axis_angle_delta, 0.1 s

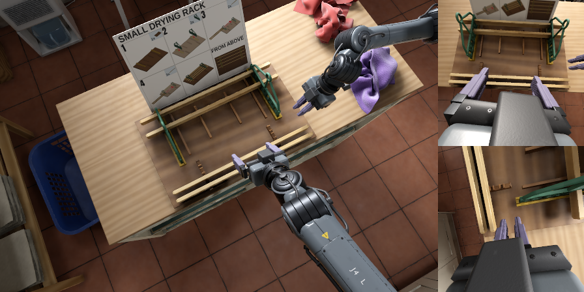R 439 111 968, 20 37 -90, 87 -49 -1, 18. L 484 367 1090, 57 -32 -76, -57 -82 -9, 94. Base. Camera 451 585 1880, 15 -23 -96, -83 -56 0

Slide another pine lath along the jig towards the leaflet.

right position: -3.4 2.0 -0.1; rotation: 0.13 0.62 0.77 0.2
left position: 0.0 0.0 0.0
base: 0.0 0.0 0.0
